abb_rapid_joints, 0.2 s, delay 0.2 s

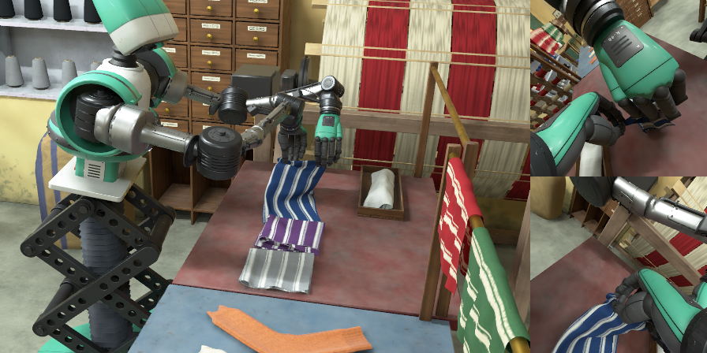R joints 88 18 -79 87 90 -61 -18, 489 115 913, 1 0 -100, 11 99 0, 1, tips 15 42 122, 21 57 125, 5 58 124, -12 54 122, -28 56 110. L joints 71 20 -36 63 80 -98 -65, 589 109 916, -1 1 -100, 10 99 1, 0, tips 16 -43 122, 20 -57 125, 4 -58 125, -12 -53 122, -28 -55 109. Torso joints 210. Base. Camera 478 -1451 1513, -3 92 -39, 100 4 3
T_ROB_R: MoveAbsJ [88.2,17.6,-78.9,87.0,89.5,-61.2,-18.5], vmax, fine, tool0;
T_ROB_R: g_MoveTo 0.5;
T_ROB_R: Set_thumb [15.4,42.0,122.2];
T_ROB_R: Set_index [20.7,57.3,124.5];
T_ROB_R: Set_middle [4.6,57.7,124.1];
T_ROB_R: Set_ring [-12.3,54.3,121.8];
T_ROB_R: Set_little [-28.0,56.2,109.7];
T_ROB_L: MoveAbsJ [71.4,19.9,-35.8,63.3,79.6,-98.4,-65.1], vmax, fine, tool0;
T_ROB_L: g_MoveTo 0.0;
T_ROB_L: Set_thumb [15.6,-43.0,122.1];
T_ROB_L: Set_index [20.5,-56.7,124.7];
T_ROB_L: Set_middle [4.0,-57.9,124.7];
T_ROB_L: Set_ring [-12.3,-52.8,121.9];
T_ROB_L: Set_little [-28.0,-55.1,109.4];
Set_torso [210.1];
Set_base [0.0,0.0,0.0];

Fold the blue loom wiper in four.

T_ROB_R: MoveAbsJ [87.7,21.0,-78.6,91.0,89.5,-61.4,-18.0], vmax, fine, tool0;
T_ROB_R: g_MoveTo 0.0;
T_ROB_R: Set_thumb [16.8,49.9,119.2];
T_ROB_R: Set_index [21.0,52.2,122.7];
T_ROB_R: Set_middle [3.8,56.4,123.7];
T_ROB_R: Set_ring [-12.3,54.0,121.7];
T_ROB_R: Set_little [-27.9,56.1,109.7];
T_ROB_L: MoveAbsJ [70.2,19.4,-36.0,66.4,79.2,-97.8,-62.2], vmax, fine, tool0;
T_ROB_L: g_MoveTo 0.5;
T_ROB_L: Set_thumb [15.9,-49.0,119.8];
T_ROB_L: Set_index [20.1,-50.6,122.6];
T_ROB_L: Set_middle [4.6,-55.3,123.4];
T_ROB_L: Set_ring [-12.3,-52.7,121.9];
T_ROB_L: Set_little [-27.9,-55.0,109.4];
Set_base [0.2,-0.1,0.0];
